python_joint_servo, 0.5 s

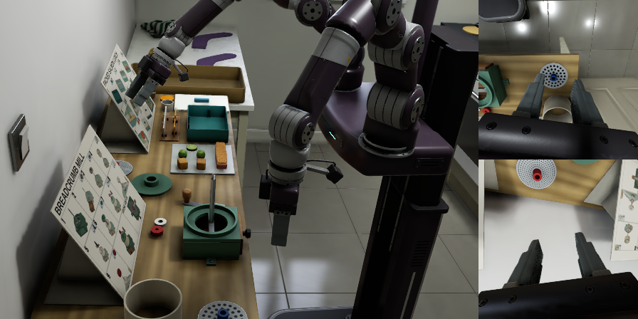R joints 11 44 11 81 66 24 -92, 660 -216 247, 58 26 -77, -41 91 0, 49. L joints 40 22 20 96 -1 42 -55, 369 446 250, -1 0 -100, 26 97 0, 40. Torso joints 829. Base. Camera 605 1262 869, -15 -86 -48, -99 14 7
right.servo_j([0.187, 0.760, 0.199, 1.406, 1.152, 0.416, -1.611])
right.gripper.move(0.049)
left.servo_j([0.695, 0.386, 0.347, 1.676, -0.010, 0.734, -0.952])
left.gripper.move(0.040)
torso.move(0.829)
base.move(0.000, 0.000, 0.000)

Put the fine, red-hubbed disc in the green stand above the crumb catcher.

right.servo_j([0.191, 0.734, 0.215, 1.423, 1.178, 0.415, -1.641])
left.servo_j([0.703, 0.366, 0.351, 1.697, -0.006, 0.724, -0.963])
base.move(0.050, 0.017, -0.067)
